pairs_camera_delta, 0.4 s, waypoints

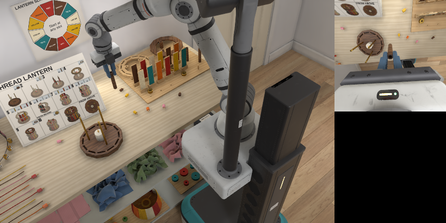R -233 -159 1289, 9 68 73, 81 -48 34, 14. Base. Camera 1092, -9 -69 -72

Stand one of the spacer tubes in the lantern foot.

position x=-115 y=+84 z=-60 rotation rx=-0.2 ry=-0.2 rz=+0.2 grip=-14
